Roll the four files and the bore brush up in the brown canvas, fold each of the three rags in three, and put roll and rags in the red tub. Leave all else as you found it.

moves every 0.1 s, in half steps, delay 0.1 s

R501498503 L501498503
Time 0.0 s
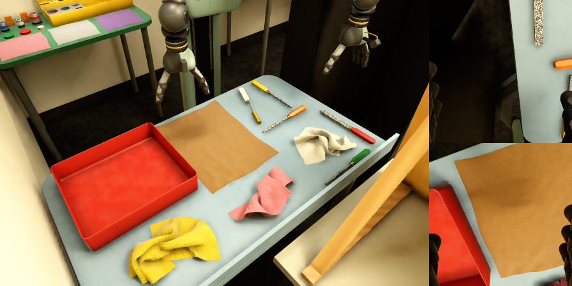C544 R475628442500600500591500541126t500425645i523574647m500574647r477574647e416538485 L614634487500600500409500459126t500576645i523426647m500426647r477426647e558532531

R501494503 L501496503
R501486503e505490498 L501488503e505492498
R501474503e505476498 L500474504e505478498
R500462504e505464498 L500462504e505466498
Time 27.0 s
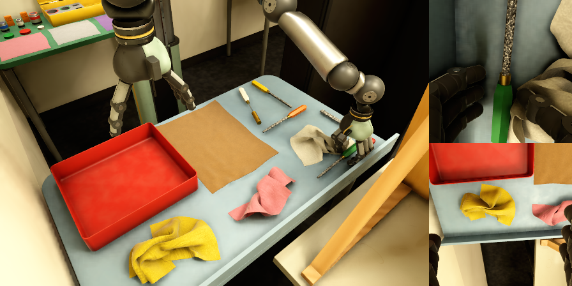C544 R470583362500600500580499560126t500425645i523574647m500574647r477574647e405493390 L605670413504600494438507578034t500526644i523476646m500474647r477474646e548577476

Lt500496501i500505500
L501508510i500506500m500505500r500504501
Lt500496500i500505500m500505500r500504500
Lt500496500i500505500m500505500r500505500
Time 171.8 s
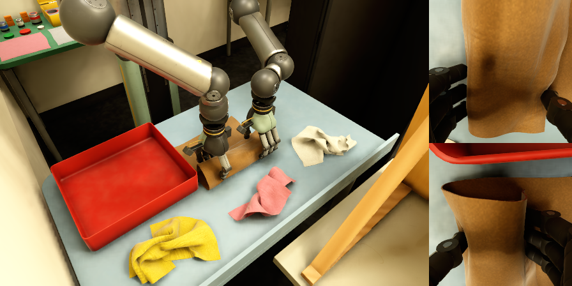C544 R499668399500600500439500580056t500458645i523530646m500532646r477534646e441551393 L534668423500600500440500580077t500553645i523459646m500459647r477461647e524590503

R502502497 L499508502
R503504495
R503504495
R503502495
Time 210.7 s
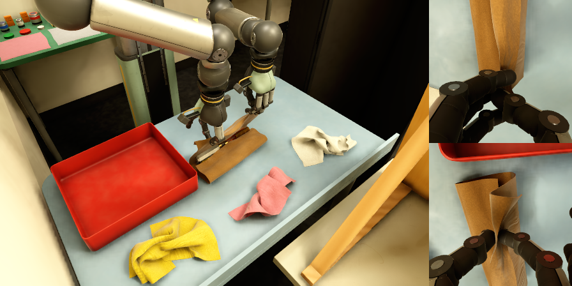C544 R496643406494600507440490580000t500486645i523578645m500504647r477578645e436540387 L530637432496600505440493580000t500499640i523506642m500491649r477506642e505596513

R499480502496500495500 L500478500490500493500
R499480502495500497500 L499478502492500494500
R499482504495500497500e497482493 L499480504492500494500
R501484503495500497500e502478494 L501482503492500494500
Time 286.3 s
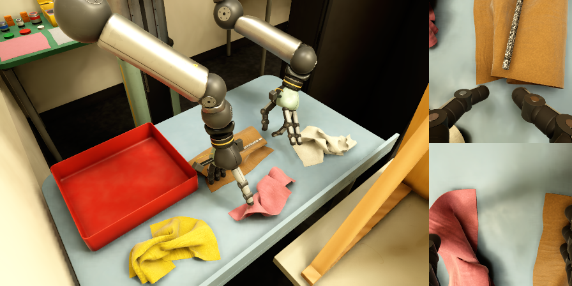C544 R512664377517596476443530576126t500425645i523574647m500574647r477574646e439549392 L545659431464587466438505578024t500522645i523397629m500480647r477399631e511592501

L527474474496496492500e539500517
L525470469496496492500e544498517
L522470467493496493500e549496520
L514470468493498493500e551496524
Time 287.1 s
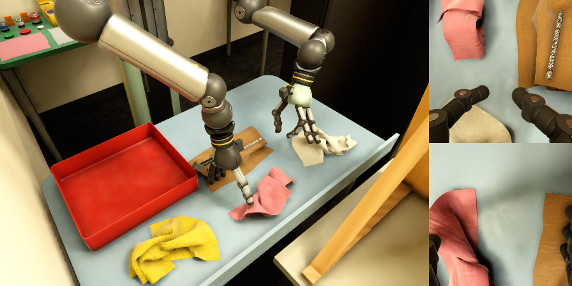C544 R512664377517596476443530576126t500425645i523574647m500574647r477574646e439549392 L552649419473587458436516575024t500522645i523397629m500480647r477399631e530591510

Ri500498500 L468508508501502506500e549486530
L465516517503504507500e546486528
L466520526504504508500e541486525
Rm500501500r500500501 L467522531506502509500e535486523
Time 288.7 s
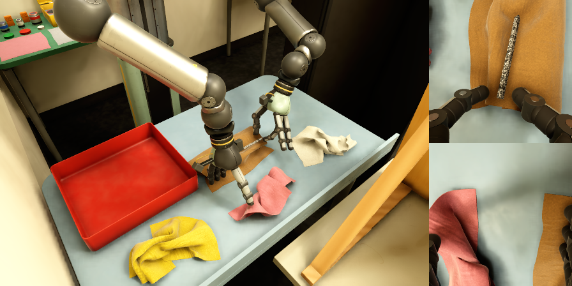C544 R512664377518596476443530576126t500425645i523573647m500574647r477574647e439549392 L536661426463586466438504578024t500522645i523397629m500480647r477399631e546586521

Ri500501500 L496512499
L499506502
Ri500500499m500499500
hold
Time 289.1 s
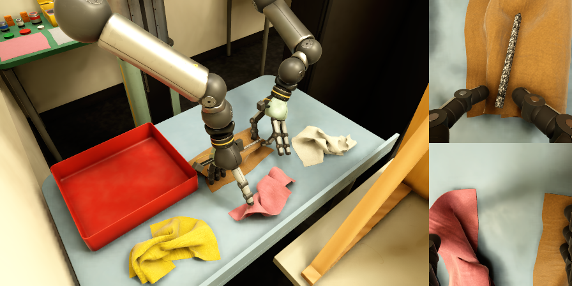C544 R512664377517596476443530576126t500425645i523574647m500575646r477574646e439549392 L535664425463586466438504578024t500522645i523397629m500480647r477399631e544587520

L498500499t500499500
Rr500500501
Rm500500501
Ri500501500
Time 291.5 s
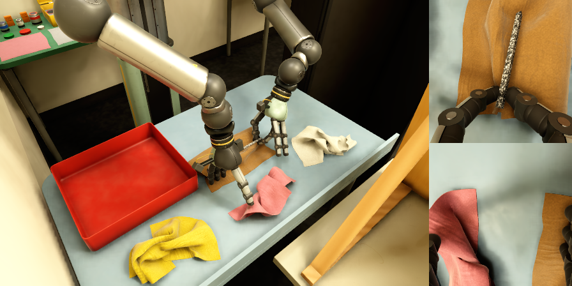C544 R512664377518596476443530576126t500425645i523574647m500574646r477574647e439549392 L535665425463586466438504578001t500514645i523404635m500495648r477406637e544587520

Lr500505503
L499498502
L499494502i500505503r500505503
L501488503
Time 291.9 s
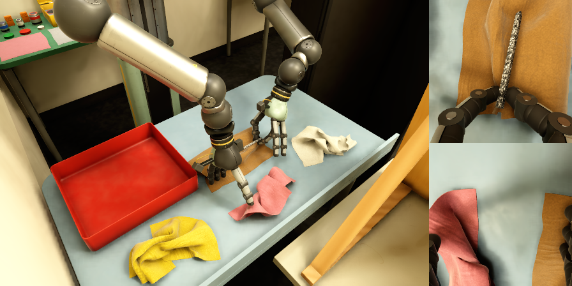C544 R512664377518596476443530576126t500425645i523574647m500574646r477574647e439549392 L535664425463586466438504578001t500514645i523411640m500495648r477413641e544587520

L501484503i500505503r500504502
L501484503
L504490505
Rr500500499 L509494508i500502501r500503501
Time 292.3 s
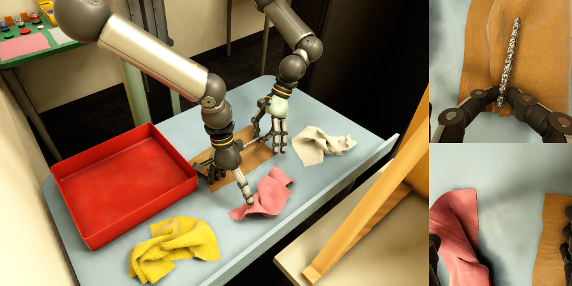C544 R512664377518596476443530576126t500425645i523574647m500574646r477574647e439549392 L536662426463586466438504578001t500514645i523416643m500495648r477417643e545587521

L514496512
L517498514
L521498516i500501500r500503501
L521498516
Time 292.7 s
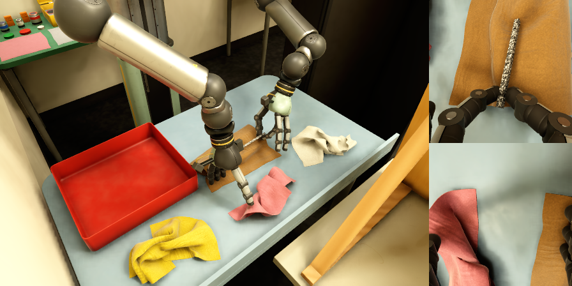C544 R512664377518596476443530576126t500425645i523574647m500574646r477574646e439549392 L538661427463586466438504578001t500514645i523417643m500495648r477420644e546586523

Rr500500501 L519498515t500495499i500501500m500506497r500501500
L517498514i500501500r500498499
L515498510t500496499m500505498r500496499
L507498507t500495498i500499499m500506497r500496498
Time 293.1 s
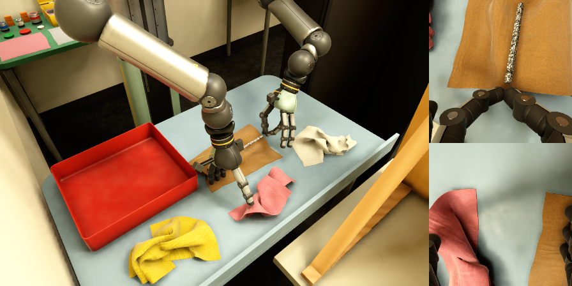C544 R512664377517595476443530576126t500425645i523574647m500574646r477574647e439549392 L543661431463586466438504578000t500511645i523419644m500498646r477422645e548585525

L502498504t500494498i500499500m500508496r500498499
Li500501500r500501500
Li500502501r500502501
Li500503501r500503501
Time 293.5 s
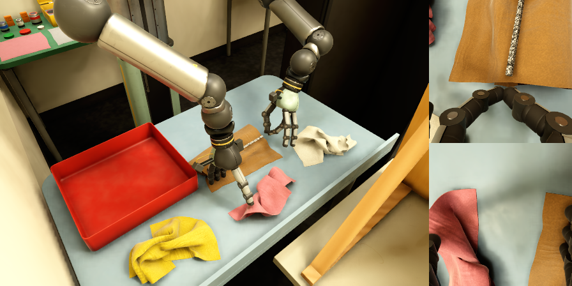C544 R512664377518596476443530576126t500425645i523574647m500574646r477574647e439549392 L545661432463586466438504578000t500511645i523420644m500498646r477419644e549585525

Li500501501r500502501
L499496497504498498500t500500499i500495498m500500498r500495498
L500492493507492497500t500510500i500487492m500487500r500487493
Ri500501500r500500499 L502488487512486496500t500516500i500486492m500478500r500482489
Ri500501500 L505486482518482495500t500515500i500487491m500480501r500487491
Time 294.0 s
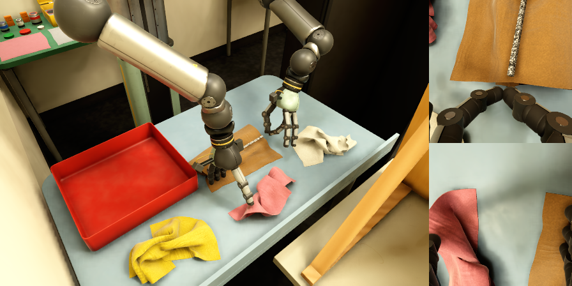C544 R512664377518596476443530576126t500425645i523574647m500574646r477574647e439549392 L545661431464587467437503577000t500511645i523418643m500496646r477418643e549585524

Ri500500499 L505486477521476494500t500510500i500489492r500488491
Ri500500499 L503486478522474493500i500491493
L500488478521474490500t500502500r500495496
Rm500500501r500500501 L502490479519474489500
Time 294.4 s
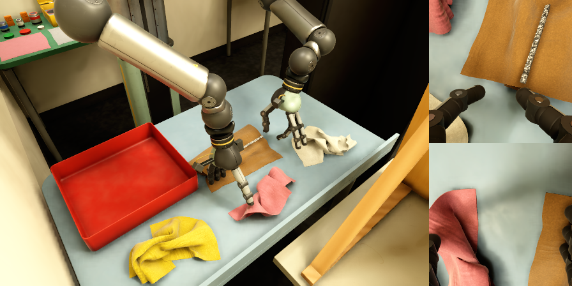C544 R512664377517596476443530576126t500425645i523574646m500574646r477574646e439549392 L546658427472592474425496566032t500526645i523402633m500476647r477400632e548583516

Ri500500501 L499496480518474491500i500499499
L496500481518474491500
L494504479517474489500
L492510480516472487500
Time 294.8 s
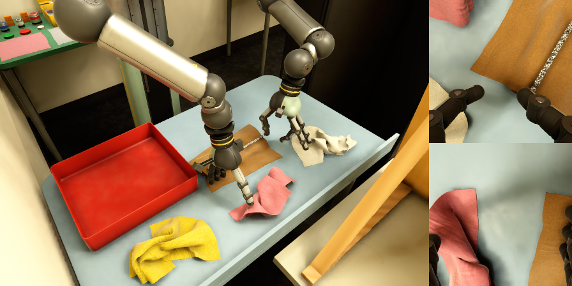C544 R512664377518595476443530576126t500425645i523574646m500574647r477574647e439549391 L547657423483597483413493550034t500527645i523398629m500475647r477397629e546582506

L490512479514472486500
L489514481514472486500
L491514482513474487500
L493516486509478489500
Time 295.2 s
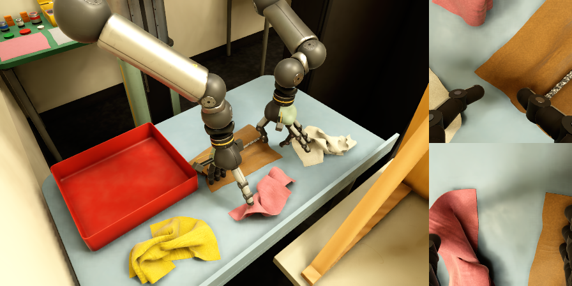C544 R512664377518596476443530576126t500425645i523574647m500574647r477574647e439549392 L546660418495600492405497530035t500527645i523398629m500475647r477397629e541580497

Rr500501500 L495516489506486492500
L494516494504492493500
Rm500500499 L497516498
L497518501498498499500
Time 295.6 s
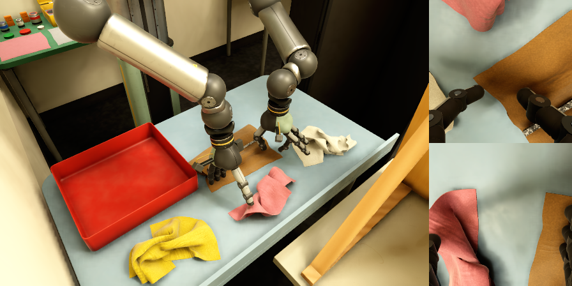C544 R512664377518596476443530576126t500425645i523574647m500574647r477574647e439549392 L545664415502600499401502516035t500527645i523398629m500475647r477397629e538579492

Rr500500499 L499520502
L501520503
L499516502
L499510502
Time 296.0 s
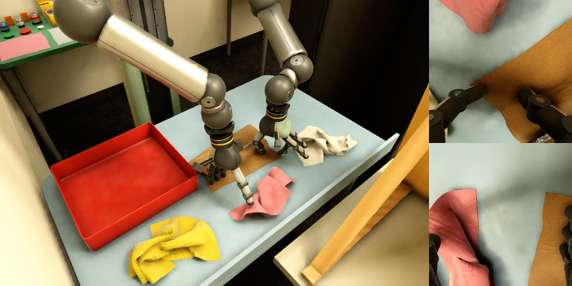C544 R512664377518596476443530576126t500425645i523574647m500574646r477574647e439549392 L544669415503600499401503514035t500527645i523398629m500475647r477397629e538579492

Rr500501500 L499504502
hold
hold
Ri500500499 Lt500497501m500504500
Lt500496501m500505500
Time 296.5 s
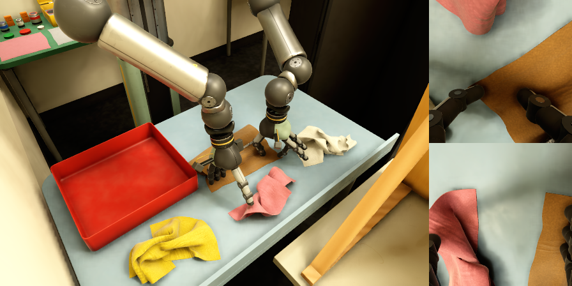C544 R512664377517595476443530576126t500425645i523574647m500574646r477574646e439549392 L544670415503600499401503514034t500527645i523398629m500475647r477397629e538579492

Rr500499500 L499502502501500498500t500496500m500505500
Rm500500501r500499500 Lt500495500m500505500
Ri500501500r500500501 Lt500495500m500505500
Rr500500501 Lt500495500m500505500
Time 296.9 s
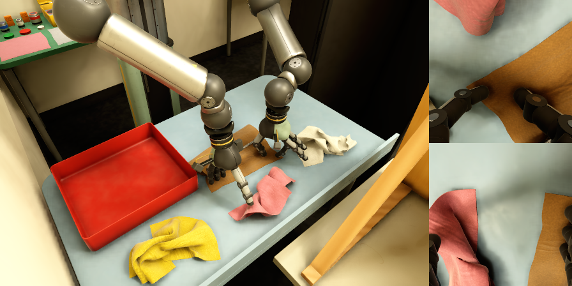C544 R512664377518595476443530576126t500425645i523574646m500574646r477574646e439549392 L544670415503600500401503514026t500523645i523398629m500480647r477397629e538579491

Ri500501501 Lt500495500m500506500
Lt500495500m500506500
Lm500506500
Rr500500499 Lt500495500m500506500
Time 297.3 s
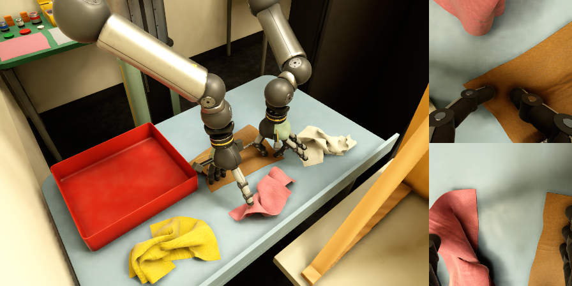C544 R512664377518596476443530577126t500425645i523574647m500574647r477574647e439549391 L544670415503600500401503514013t500518645i523398629m500487647r477397629e538579491

Rm500500499 Lt500495500m500506500
Lt500495500m500506500
Ri500500499 Lt500495500m500506500
Lt500495500m500506499
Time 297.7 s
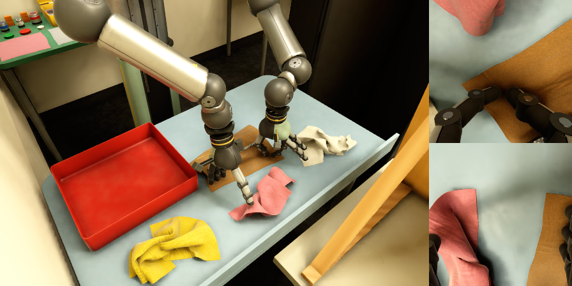C544 R512664377517596476443530576126t500425645i523574647m500573646r477574646e439549392 L544670415503600500401503514003t500514645i523398629m500494647r477397629e538579491

Lt500495500m500506499
Lt500496498i500501501m500506497
Lt500493497i500505504m500510495r500503503
Ri500499501m500500501 Lt500491496i500506505m500513493r500506505
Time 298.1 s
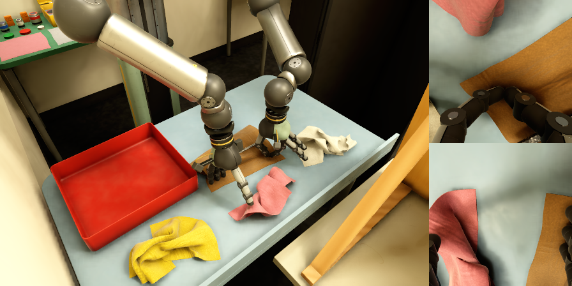C544 R512664377518595476443530576126t500425645i523574646m500574646r477574646e439549392 L544670415503600500401504514000t500512645i523398630m500498647r477397629e538579491

Li500506505m500512495r500507505
Rr500501501 Li500506505m500511495r500506505
Li500506505r500506505
Rm500501500 Li500507505r500507505
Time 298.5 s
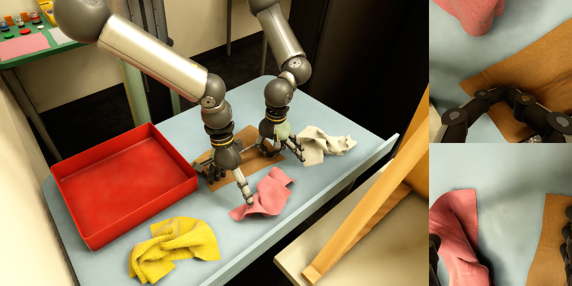C544 R512664377518596476443530577126t500425645i523574646m500574647r477574647e439549392 L544670415503600499401504514000t500512645i523405636m500499646r477404635e538579491

Li500507504
Rr500500499 Li500505503
Li500506503r500505503
Rm500500499 L501500503500500500500i500507504r500506503
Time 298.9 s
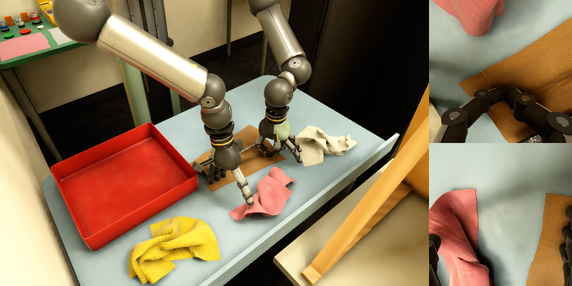C544 R512664377518596476443530577126t500425645i523574647m500574647r477574647e439549391 L544670415504600499401504514000t500512645i523413640m500499646r477411640e538579491

L499502502
Rm500501499 L494502498499500502500i500505502r500504502
L491500496498500503500t500492497i500503501r500504502
L486500493496500502500i500502501r500504502
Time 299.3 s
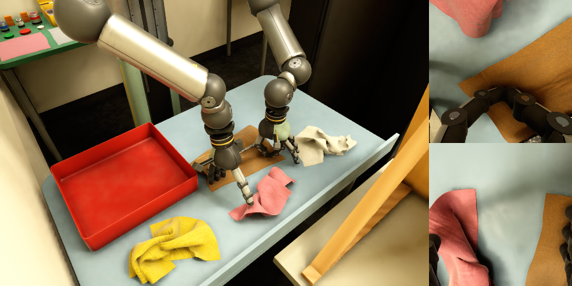C544 R512664377518596476443530576126t500425645i523574647m500574646r477574646e439549392 L543670414502600499401503514000t500511645i523420644m500499647r477418643e537579491

Rr500501500 L484500492495500504500i500502501
L482500491497500505500r500503501
Ri500498501 L483500489497500505500
L483500489497500505500
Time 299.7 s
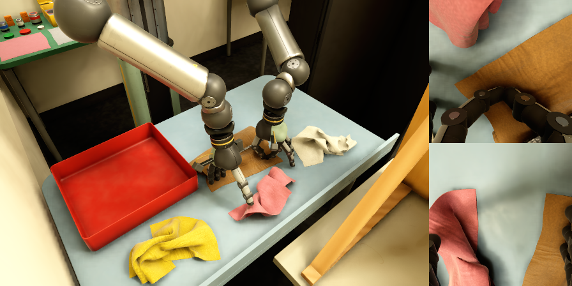C544 R512664377518596476443530576126t500425645i523574647m500574646r477574647e439549392 L540670412499600496401500514000t500511645i523422645m500499647r477422645e536579491

L484500492497500505500
L487500494
L491500496497500501500
L495500497497500501500
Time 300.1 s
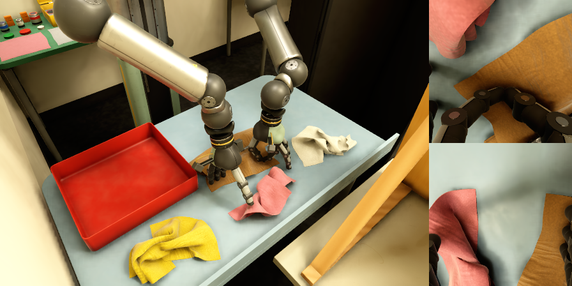C544 R512664377518596476443530576126t500425645i523574647m500574646r477574647e439549392 L537670410497600495401497514000t500511645i523422645m500499646r477423645e535579490

L497500501499500502500
hold
Ri500498500
hold
R499498502t500503500i500496500m500496500r500496500 L499494502499502502500
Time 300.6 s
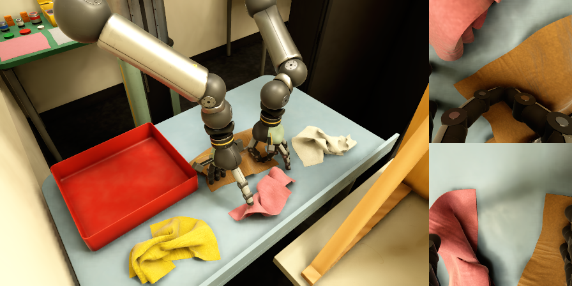C544 R512664377518596476443530577126t500425645i523574646m500574646r477574647e439549392 L537670410496600494401497515000t500511645i523422645m500499646r477422645e535579490

R496488502500500500500t500507500i500493500m500492500r500493500 L502480504496504502500
R499474502503500502500t500510500i500491500m500490500r500490500 L504464505495508504500
R499464502507500504500t500511500i500490500m500490500r500490500 L503456509493512507500e520498513
R501464503508500506500t500509500i500490500m500490500r500490500 L508458513490516508500
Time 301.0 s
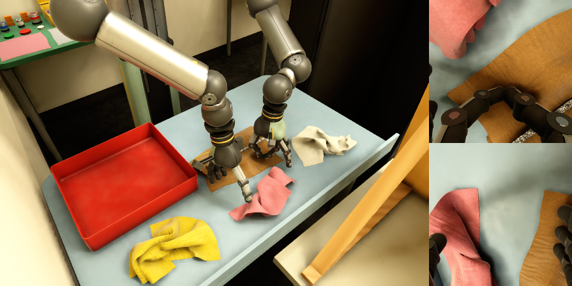C544 R511661377516596478442527577114t500433645i523565647m500565647r477565647e439547391 L537665410493599491402495519000t500511645i523422645m500499647r477422645e536580492

R501472506506500506500t500507500i500490500m500489500r500490500 L511466517490516508500
R501480510506500506500t500506500i500489500m500489500r500489500 L513472520490518508500m500509494
R502484511507500504500t500506499i500489500m500489500r500489500 L514476526488522507500
R502484511507500504500t500507499i500488500m500489500r500489500 L517478533488522507500t500495498i500502501m500505496r500502501
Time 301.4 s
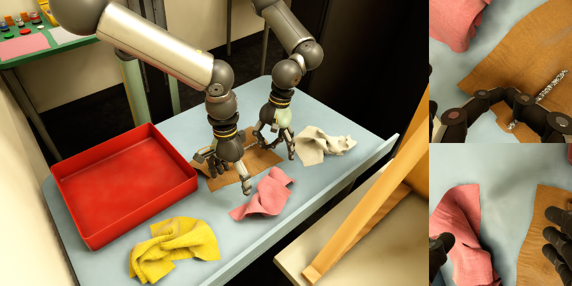C544 R511656379512598483441521578092t500441646i523552647m500552647r477552647e440544389 L540658413486598484406492533000t500511645i523422645m500498646r477422645e541581498

R502486516507500504500t500508499i500488500m500488500r500489500 L516482534487524506500t500497499i500496498m500502499r500496498
R502490518507500504500t500508500i500488500m500488500r500489500 L516486534486524507500t500498499i500492496r500492496
R502492518506500506500t500509500i500490500m500490500r500489500 L515490532486524507500i500490495r500490495
R506494521507500504500t500510500i500495500m500495500r500495500 L512494532485524504500i500492495r500492496
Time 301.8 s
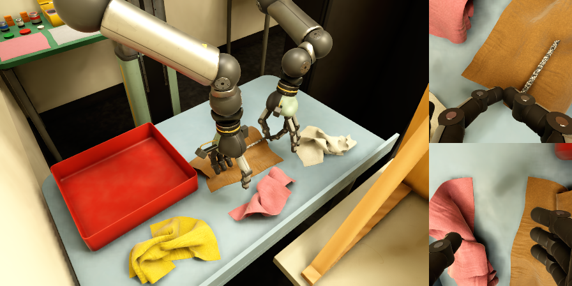C544 R512654382509599488441515579071t500449645i523538647m500538647r477539647e442543390 L543655420478595477413492549000t500511645i523418643m500497646r477418643e546583508

R508498524508500506500t500510500i500496500m500496500r500495500 L511498531483524503500i500494497r500494497
R511502531508500506500t500510500m500498500 L509502530483524503500i500496498
R515502536507500507500t500501500i500499500m500499500r500499500 L509502530482526502500
R517502540507500507500t500505499i500496499m500496499r500496499 L508504532482524502500i500499499r500499499
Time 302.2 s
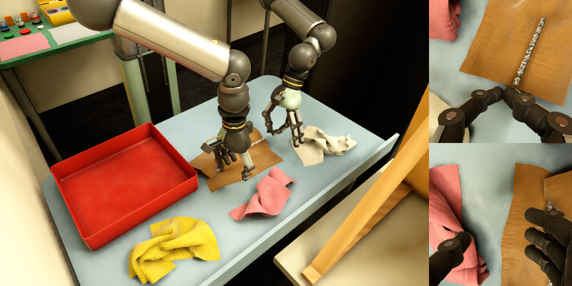C544 R514654387505600494440508580056t500460645i523534647m500534647r477534647e446543392 L546655426471591471425497566000t500511645i523410639m500497646r477410639e549583517

R517502540507500504500t500501500i500499500m500499500r500499500 L507504529482522502500
R512502532507500504500t500505500 L505502522487518501500
R507500522505500503500t500506500i500498500m500498500r500498500 L502502516490514501500
R504500512t500514498i500494499m500494499r500493499 L499500509493508500500
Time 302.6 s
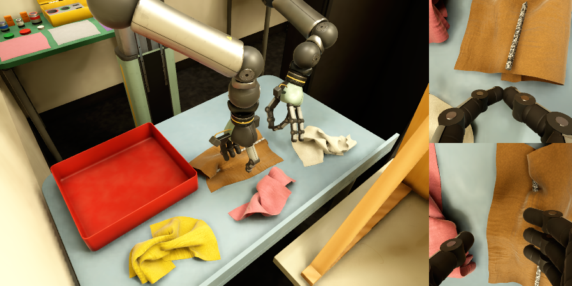C544 R518654394501600499440502580052t500462645i523532646m500532646r477532647e453545397 L547656431466588466435504576000t500511645i523409638m500497646r477410638e551583526

Rt500502500i500501500m500501500r500501500
L497498501500500500500
hold
hold
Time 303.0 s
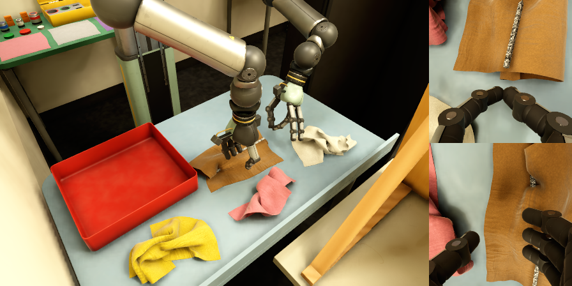C544 R519654396500600500440501580046t500467645i523532646m500532646r477532647e454545398 L547656432464586464437506578000t500511645i523409638m500497646r477409638e551583527

hold
Rt500499500
R496498499
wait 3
R503504507t500503500i500497500m500497500r500496500
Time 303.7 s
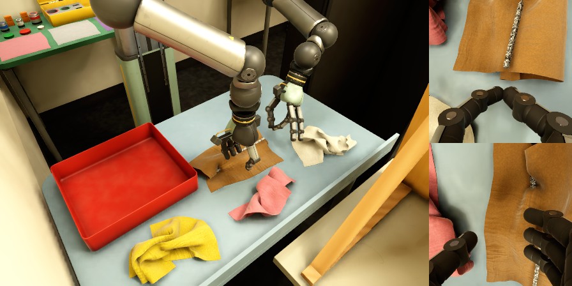C544 R518654396500600500440501580049t500466645i523533646m500533646r477533647e454545398 L547656432464586464437506578000t500511645i523409638m500497646r477409638e551583527

R509512511502500501500t500505500i500495500m500495500r500495500 Lm500503498
R515522517r500495500
R519528518502500501500t500505500i500495500m500495500r500495500
R516530515502500501500t500503500i500499500m500499500r500498500
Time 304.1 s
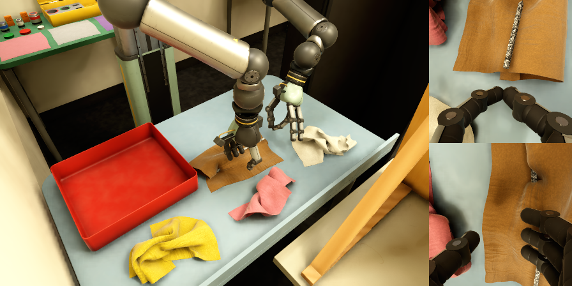C544 R521657398500600500440499580042t500469645i523529647m500529647r477529647e458547402 L547656432464586464437506578000t500511644i523409638m500497646r477409638e551583527

R511530512502500501500t500506498i500497499m500497499r500496499
R504528508t500501500i500500501m500500501r500499500
R499524502t500503500i500498500m500498500r500498500
R496524502t500499501i500499500m500500501r500501500
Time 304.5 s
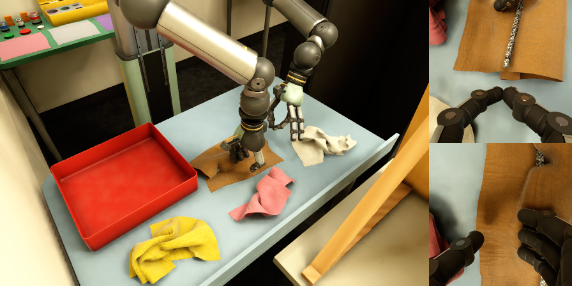C544 R524664400498600502440497580035t500473644i523526646m500526646r477525646e464551410 L548656432464586464437506578000t500511644i523409638m500496646r477409638e551583527

R497522501i500499500m500499500
R496518502r500501500
R496510499
R494504501
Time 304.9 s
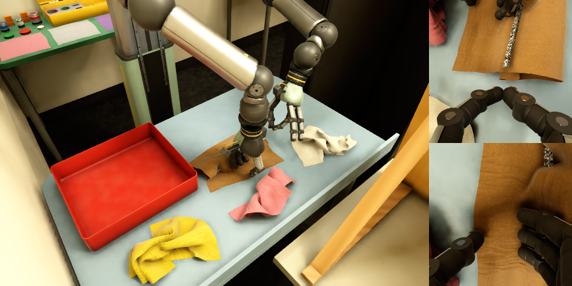C544 R524669400499600502440498580035t500473645i523526647m500526647r477526646e467554415 L547656432464586464437506578000t500511644i523409638m500496646r477409638e551583527

hold
hold
Rt500498501
R493504503503500502500
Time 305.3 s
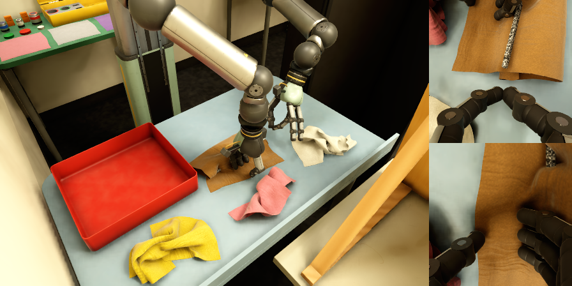C544 R524669400499600501440498580034t500474644i523526647m500526647r477526646e467554416 L547656432464586464437506578000t500511644i523409638m500496646r477409638e551583527

R493504503505500503500t500497501
R488506507507500504500
R488506507508500506500t500496502e532510560
R490504508t500495502e527510556
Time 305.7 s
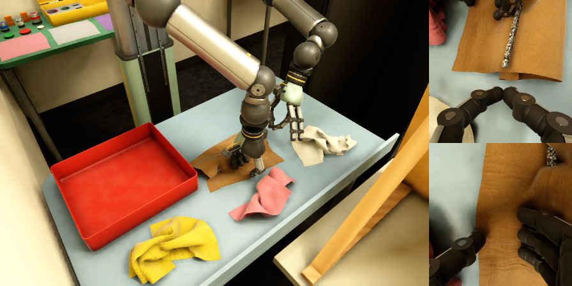C544 R525669400498600503440496580033t500475644i523526647m500526647r477526646e470555420 L547656432464586464437506578000t500511644i523409638m500496646r477409638e551583527

R490504508e513512535
Rt500494502e502506511
Rt500493502
hold
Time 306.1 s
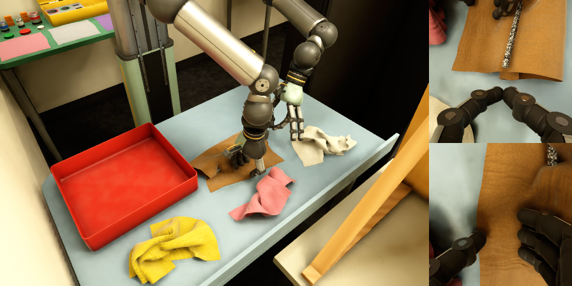C544 R525669399496600505440494580032t500476644i523526647m500526647r477526646e473556427 L547656432464586464437506578000t500511644i523409638m500496646r477409638e551583527

Rt500492503
Rt500500502i500496500m500496500r500497500
Rt500502501i500495500m500494500r500495500
Rt500503501i500495500
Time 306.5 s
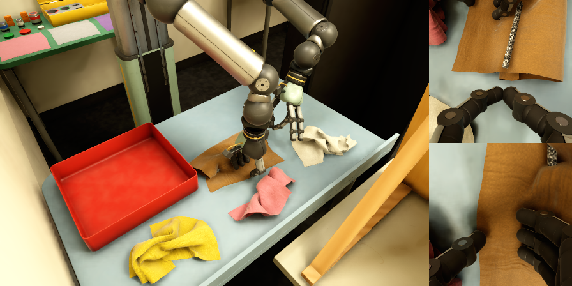C544 R525669399496600505440494580030t500476644i523524647m500524647r477525646e474555427 L547656432464586464437506578000t500511644i523409638m500496646r477409638e551583527

Rt500503501i500495500m500494500r500495500
Rt500503501i500495500m500494500r500495500
Rt500503501i500495500m500494500r500495500
Rt500503501i500495500m500494500r500495500
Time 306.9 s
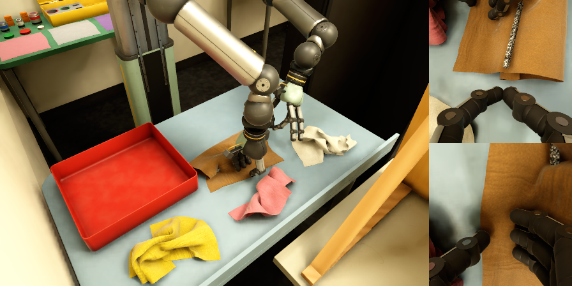C544 R525669399496600505440494580020t500480644i523519647m500518647r477520647e474555427 L547656432464586464437506578000t500511644i523409638m500496646r477409638e551583527

Rt500503501i500495500m500494500r500495500
R486504510t500503501i500495500m500494500r500495500
Rt500503501i500495500m500494500r500495500
Rt500503501i500494500m500494500r500495500
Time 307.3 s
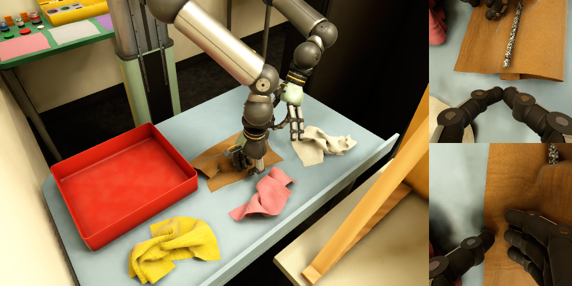C544 R525669400496600505440494580007t500485644i523512647m500510647r477513647e474555427 L547656432464586464437506578000t500511644i523409638m500496646r477409638e551583527

Rt500502501i500494500m500494500r500495500
Rt500502501i500494500m500493499r500495500
Rt500503501i500494500m500493499r500495500
Rt500498501i500494500m500498499r500495500
